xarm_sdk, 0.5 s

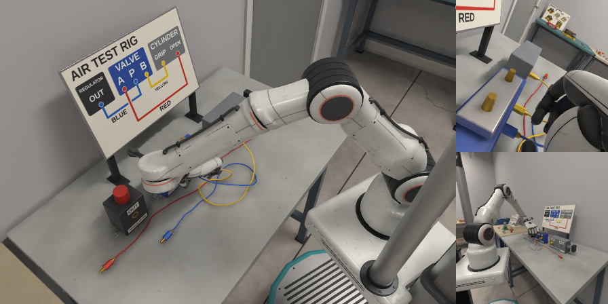R 462 387 73, 20 -11 -97, 37 -91 18, 15, tips 24 41 155, 25 92 157, 9 61 105, -14 57 93, -31 55 84. Base. Camera -209 670 957, 58 -34 -74, -51 -86 0
arm.set_servo_cartesian([462.2, 387.0, 73.2, 169.3, -8.3, 23.9])
arm.set_gripper_position(91)
arm.move_thumb(23.9, 40.9, 154.9)
arm.move_index(24.8, 92.3, 156.9)
arm.move_middle(9.2, 61.4, 105.3)
arm.move_ring(-14.3, 57.4, 93.5)
arm.move_little(-30.7, 55.3, 84.3)
base.move(0.0, 0.0, 0.0)

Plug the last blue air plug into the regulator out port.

arm.set_servo_cartesian([421.3, 417.8, 78.3, 172.0, -5.5, 47.3])
arm.set_gripper_position(88)
arm.move_thumb(24.0, 40.8, 155.0)
arm.move_index(24.7, 92.7, 156.3)
arm.move_middle(9.2, 61.5, 105.4)
arm.move_ring(-14.4, 57.3, 93.7)
arm.move_little(-30.4, 55.4, 84.3)
base.move(0.1, 0.1, 0.0)
